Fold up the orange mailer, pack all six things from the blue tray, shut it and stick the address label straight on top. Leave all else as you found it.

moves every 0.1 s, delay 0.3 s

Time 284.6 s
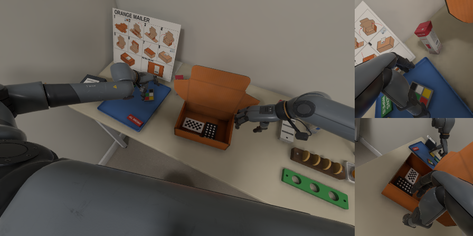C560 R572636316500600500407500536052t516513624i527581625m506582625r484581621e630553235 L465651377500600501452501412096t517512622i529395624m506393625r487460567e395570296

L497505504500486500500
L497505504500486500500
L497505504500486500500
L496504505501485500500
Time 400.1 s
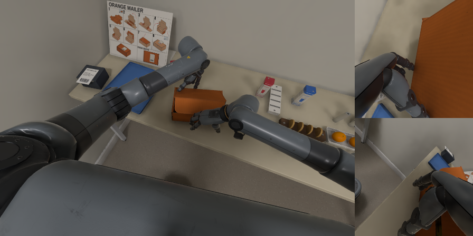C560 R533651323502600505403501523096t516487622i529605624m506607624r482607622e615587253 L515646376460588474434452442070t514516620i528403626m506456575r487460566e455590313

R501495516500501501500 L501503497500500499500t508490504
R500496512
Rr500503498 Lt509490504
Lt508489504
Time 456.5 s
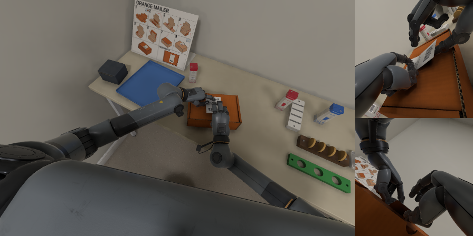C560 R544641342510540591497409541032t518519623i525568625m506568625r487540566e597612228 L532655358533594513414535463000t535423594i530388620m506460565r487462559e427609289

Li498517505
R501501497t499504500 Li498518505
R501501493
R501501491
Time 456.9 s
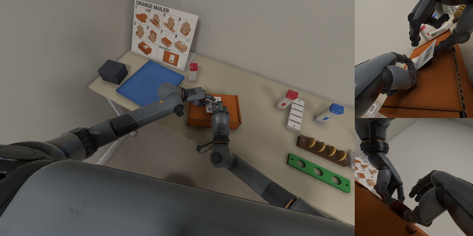C560 R544641342510540591497409541029t517522623i525568625m506568625r487540566e597612228 L532655358533594514414535463000t535423594i530388620m506460565r487462559e427609289

R500500489t499503499
R500500487t499503499 Li498518506
R499500486
R499500487t500503499 Lt500500501
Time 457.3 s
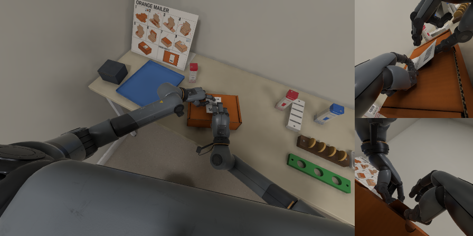C560 R544641339510540591497409541028t517523624i525568625m506568625r487540566e598611226 L532655357533593513414536464000t535423595i530389620m506460565r487462559e427609288

R499500488
Lt500499500i498520505
R499500494
Rt500501500 Lt500500499
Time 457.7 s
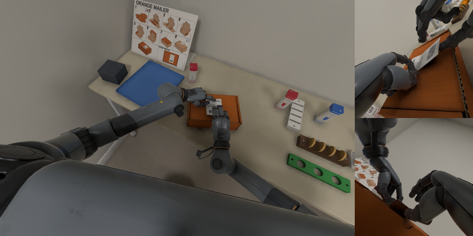C560 R544641335510540591497409541027t517524624i525568625m506568625r487540566e599611224 L532655357533593513414535464000t535423595i530388620m506460565r487462559e426609289

R501502502
Rt500499501 Li498521505
Rt500499500 L496518501
R501502504
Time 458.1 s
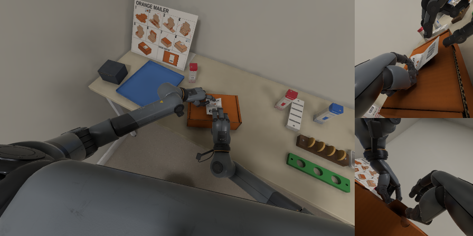C560 R543641333510540591497409541025t517526623i525568625m506568625r487540566e599611223 L532655358532594514414535464000t535422594i530388620m506460565r487462559e427609290

R501503505
R501503505 Li498522506
R501502504 Li498523506
hold
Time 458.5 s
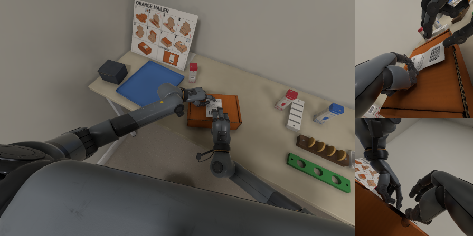C560 R543641334510540591497409541026t517526623i525568625m506568625r487540566e599611224 L532655358533594514414535464000t535423594i530388620m506460565r487462559e427609289

Lt500500501
R501501502t500499500i500501500m500501500 Li498524506
R501500496t500494500i501507500m500507500
R501499488t500488500i501512500m500512500 Li498525506
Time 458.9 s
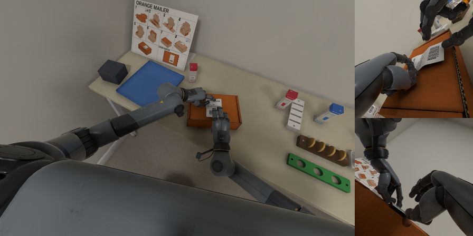C560 R544641334510540591497409541026t517525623i525568625m506568625r487540566e599611224 L532655358533594513414535464000t535423594i530388620m506460565r487462559e427609289

R510493486t500489500i501511500m500511500
R522483490
R534479496 L496511501t500501500i497526507
R541478503 L496502501
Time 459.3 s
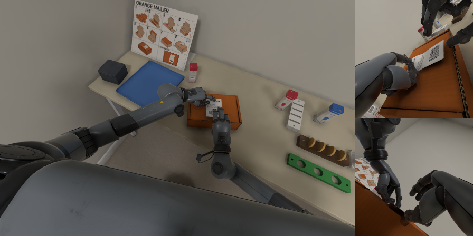C560 R544640330510541591497409541043t517517623i526577625m506577625r487540566e601609220 L532655358533594513414535464000t535422595i530388620m506460565r487462559e427609289

R543479507 L496494502i497526506
R542478507 L496488501i498523505
R542478506 L495490491i498516502
R543478506 L496495478t500499500i499506500
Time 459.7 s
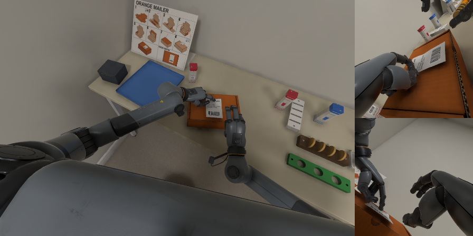C560 R558631328510541591497409541051t517513623i527580625m506581625r487540566e612597215 L531653357531594513413533463000t535423595i529395623m506460565r487462559e426609289

R531485504 L498499479i500500499
R513493501 Li501486497
L500500499i502481496
R499501501 Li502483496
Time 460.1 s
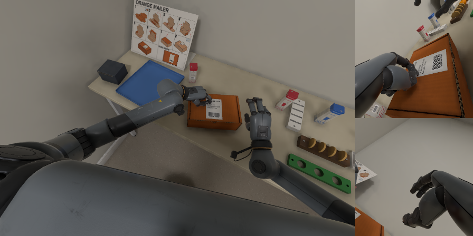C560 R577622331510541591497409541051t517513623i527581625m506581625r487540566e621584213 L530650351527596511412530463000t535423595i527412626m506460565r487462559e424610285

Li501490497
hold
R500500499
R500500498
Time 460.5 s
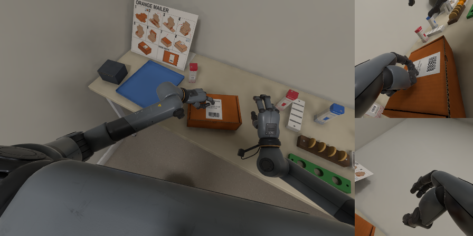C560 R578621331510541591497409541051t517513623i527581625m506581625r487540566e621584213 L530649350527596511412529462000t535422595i529393621m506460565r487462559e424610285

R500499497
R500499497
hold
hold
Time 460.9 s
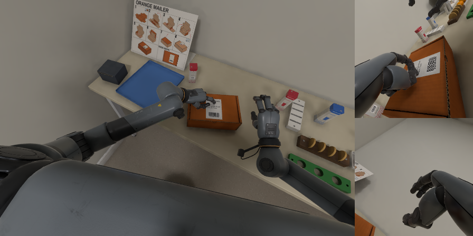C560 R578621330510541591498409541051t517513623i527581625m506581625r487540566e621584213 L530649350527596511412529463000t535422595i530390620m506460565r487462559e424610285

hold
L500506498
L500512496
L500514496500499500500
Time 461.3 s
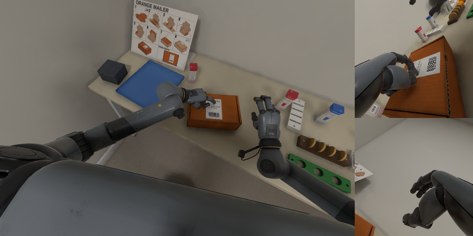C560 R578621330510541591498409541051t517513623i527581625m506581625r487540566e621584213 L530649350527596511412529463000t535422595i530390620m506460565r487462559e424610285

L500511498
L500499499
L500490498
L500490490i500502501
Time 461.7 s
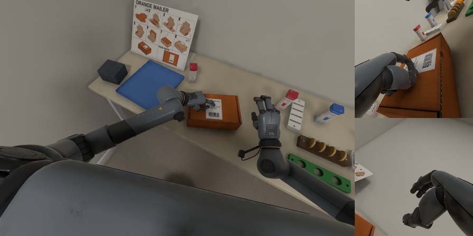C560 R578621330510541591497409541051t517513623i527581625m506581625r487540566e621584213 L530654349527596512412530462000t535422595i530389620m506460565r487462559e424611283

L499496481
L498503481
L499507488
L500510495
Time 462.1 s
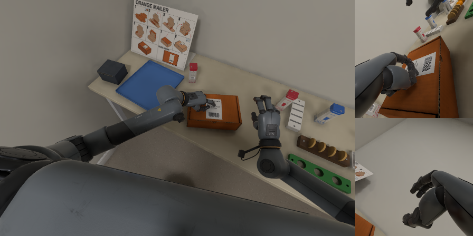C560 R578621330510541591498409541051t517513623i527581625m506581625r487540566e620584212 L530651345527596511412529462000t535422595i529390621m506460565r487462559e422612280

L500511499
L500499500
L499490498
L500490490
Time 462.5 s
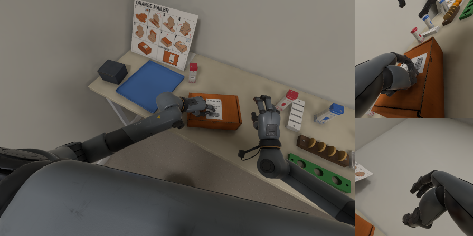C560 R578621330510541591497409541051t517513623i527581625m506581625r487540566e621584213 L530654342527595512412530462000t535422595i530389620m506460565r487462559e422613278

L499495482500500500500
L498503482
L498508488
L500511495
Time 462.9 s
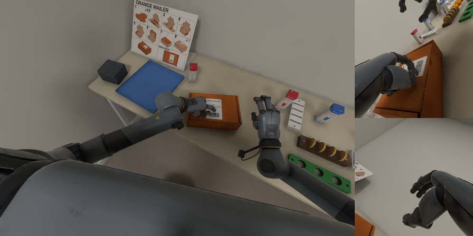C560 R578621330510541591498409541051t517513623i527581625m506581625r487540566e621584212 L529651337527596512412529462000t535422595i529390621m506460565r487462559e421613275

L500510500
L500498500
L499489500
L500489500
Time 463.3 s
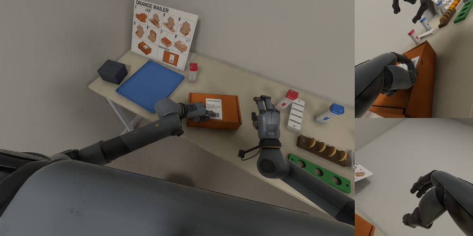C560 R578621330510541591497409541051t517513623i527581625m506581625r487540566e621584213 L529654335528595512413530462000t535422595i530390620m506460565r487462559e421614272

hold
L500499500
hold
L498497501
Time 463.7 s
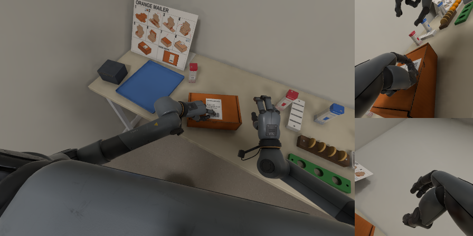C560 R578621330510541591498409541051t517513623i527581625m506581625r487540566e621584213 L529651334527596512412529462000t535422595i529390621m506460565r487462559e420614272

L488485501
L476473502
L466472502
L461476503
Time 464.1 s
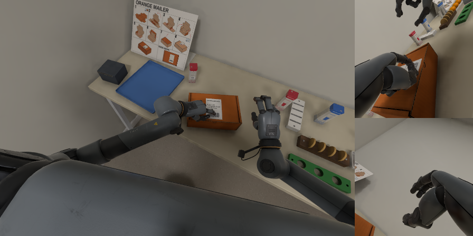C560 R578621330510541591498409541051t517513623i527581625m506581625r487540566e620584213 L527648335527596512412529462000t535422595i529390621m506460565r487462559e418613273

L458479503e465476494
L458480504
L458481503
L458481503
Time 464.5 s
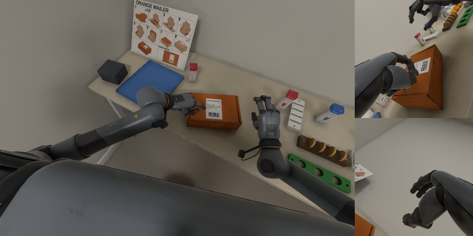C560 R578621330510541591497409541051t517513623i527581625m506581625r487540566e621584213 L511637336527596512412530462000t535422595i529390621m506460565r487462559e404604272

L458481504
L460482504
L475489502
hold
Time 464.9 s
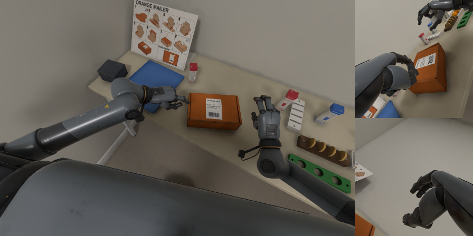C560 R578621330510541591497409541051t517513623i527581625m506581625r487540566e621584213 L493629337527595512412530462000t535422595i529390621m506460565r487462559e389588268

hold
L501500501
hold
hold
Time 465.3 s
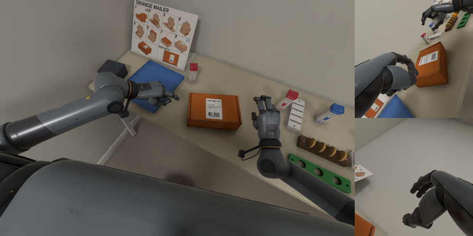C560 R578621330510541591497409541051t517513623i527581625m506581625r487540566e621584213 L487626338527596512412530462000t535422595i529390621m506460565r487462559e385581267

hold
hold
hold
hold
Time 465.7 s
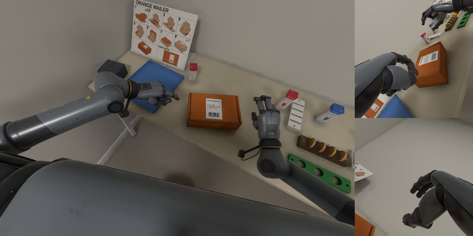C560 R578621330510541591497409541051t517513623i527581625m506581625r487540566e621584213 L487626338527596512412529462000t535422595i529390621m506460565r487462559e385581267

hold
hold
hold
hold
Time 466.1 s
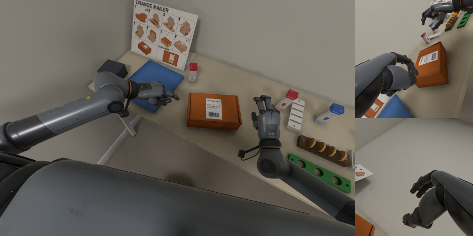C560 R578621330510541591498409541051t517513623i527581625m506581625r487540566e621584213 L487626338527596512412529462000t535422595i529390621m506460565r487462559e385581267

hold
hold
hold
hold
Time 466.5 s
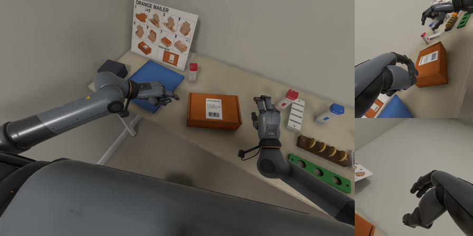C560 R578621330510541591498409541051t517513623i527581625m506581625r487540566e621584213 L487626338527596512412529462000t535422595i529390621m506460565r487462559e385581267

done
